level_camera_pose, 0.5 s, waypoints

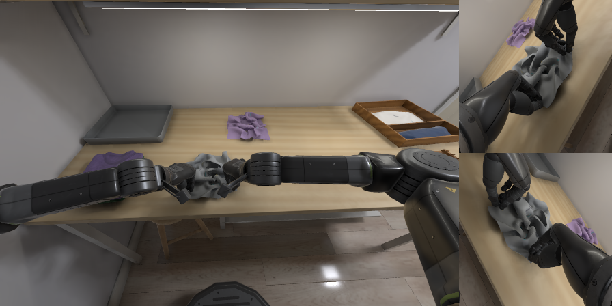R 12 480 308, -1 100 2, -55 -2 84, 0, tips 15 35 125, 21 48 125, 4 49 126, -13 47 122, -27 49 109. L -133 480 291, 1 100 2, -45 2 -89, 0, tips 15 -35 125, 21 -49 125, 3 -49 126, -12 -47 121, -28 -48 109. Base. Head -3 36. Camera 497, 1 72 69, 100 -1 0
R503620327499600502445498584000t500500500i500500500m500500500r500500500l500500500 L467620323501600502455502411000t500500500i500500500m500500500r500500500l500500500 B500500500 E500500

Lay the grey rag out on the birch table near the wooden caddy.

R503618328499600505445495583000t501516495i499493497m501495497r500501500 L466618323501600505455504411000t501485496i500504499m501506498l500499500
